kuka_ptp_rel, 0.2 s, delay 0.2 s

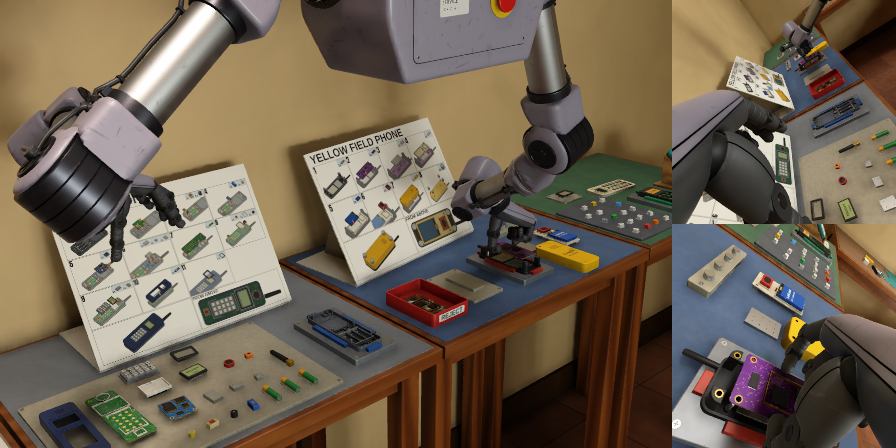R joints -8 20 65 -19 -63 110, 285 -548 39, 3 -1 -100, -14 -99 0, 26, tips 15 19 108, 23 74 110, 5 45 65, -12 42 58, -27 39 52. L joints -18 53 125 90 -68 -58, 320 281 293, 0 -17 -98, -18 97 -17, 96, tips 15 12 123, 26 -105 124, 5 -106 125, -16 -106 122, -40 -102 103. Torso joints 736. Base. Camera -796 791 767, 73 -58 -36, -63 -78 -3

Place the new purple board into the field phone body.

R: PTP_REL {A1 0.43, A2 -0.30, A3 -1.37, A4 -0.51, A5 0.88, A6 0.37}
R: GRIP(10.6)
L: PTP_REL {A1 -0.09, A2 0.06, A3 0.03, A4 0.02, A5 0.08, A6 -0.01}
